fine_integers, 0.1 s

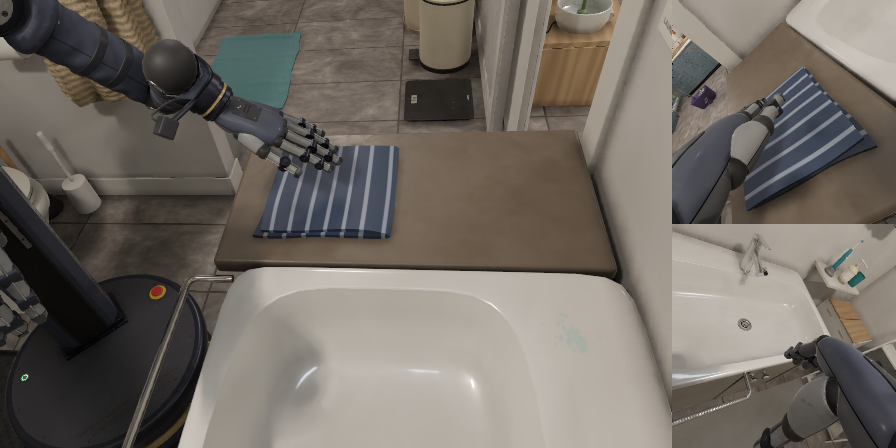R 554 99 1092, 0 0 -100, 100 0 0, 96, tips 15 -12 123, 21 106 124, 4 106 125, -13 107 122, -28 104 102. L 397 440 880, 1 3 -100, -72 -70 -2, 30, tips 56 -104 74, 27 -144 97, 5 -153 102, -18 -145 98, -40 -123 85. Camera 980 195 1434, -58 34 -74, 61 78 -12
55413,9904,109159,-22214,-22200,-46,9600,1492,-1201,12307,2112,10562,12425,393,10631,12533,-1256,10666,12163,-2816,10434,10224,39665,43959,87976,-28682,12157,65,2982,5562,-10375,7426,2681,-14377,9686,456,-15336,10223,-1767,-14470,9768,-4024,-12306,8489

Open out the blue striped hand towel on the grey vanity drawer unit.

55378,9966,109177,-22217,-22208,-48,9600,1492,-1200,12307,2113,10562,12425,393,10631,12533,-1256,10666,12164,-2816,10434,10224,39733,43787,87996,-28686,12153,51,2925,5491,-10423,7415,2673,-14326,9688,455,-15326,10235,-1778,-14417,9817,-4031,-12303,8493
